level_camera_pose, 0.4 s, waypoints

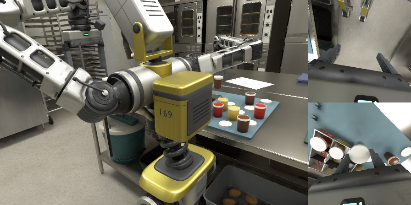R 370 304 1179, 0 100 0, 100 0 10, 58. L -238 119 693, 0 100 0, -67 0 -74, 110. Base. Camera 465, -2 36 93, 100 6 0
R593576545500600500600500510058 L440530423500600500433500426110 B500500500

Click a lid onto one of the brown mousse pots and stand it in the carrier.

R583575530500600500600500510048 L440530423500600500433500425110
